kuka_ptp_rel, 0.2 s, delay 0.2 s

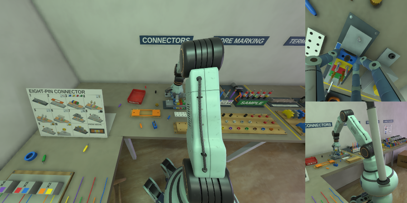R joints 48 27 95 11 51 -8, 334 -385 46, 0 0 -100, 69 -72 0, 25, tips 0 -51 146, 4 3 147, -6 3 146. Torso joints 157. Base. Head -45 45. Camera 40 153 609, 50 -50 -71, -70 -71 0

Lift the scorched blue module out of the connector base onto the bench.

PTP_REL {A1 0.09, A2 -0.50, A3 -0.23, A4 -0.09, A5 0.72, A6 0.07}
GRIP(41.4)
